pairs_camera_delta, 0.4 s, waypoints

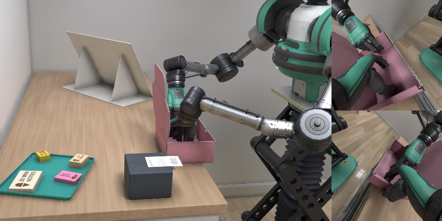R 52 58 1437, -7 91 41, 18 42 -89, 27, tips 15 30 123, 24 71 125, 6 71 125, -10 41 62, -21 40 57. L 63 122 1312, -4 95 32, 18 32 -93, 61, tips 15 -10 124, 23 -85 125, 6 -86 125, -10 -40 64, -22 -40 58. Base. Camera 1403, 5 -95 -31

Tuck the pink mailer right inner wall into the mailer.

R: position x=-1 y=+1 z=+0 rotation rx=-0.6 ry=+0.4 rz=-0.8 grip=-17 thumb thumb_x=+0 thumb_y=+4 thumb_z=+0 index index_x=+0 index_y=-4 index_z=+0 middle middle_x=+0 middle_y=-5 middle_z=+0 ring ring_x=+0 ring_y=+0 ring_z=+1 little little_x=+1 little_y=+0 little_z=+0 | L: position x=-2 y=+1 z=+1 rotation rx=+0.1 ry=+0.0 rz=+0.0 grip=+4 thumb thumb_x=+1 thumb_y=+2 thumb_z=+1 index index_x=+0 index_y=-2 index_z=+0 middle middle_x=+0 middle_y=-1 middle_z=+0 ring ring_x=+0 ring_y=+1 ring_z=+0 little little_x=+0 little_y=+0 little_z=+0 | base forward=+1 left=-1 turn_left=+0.0
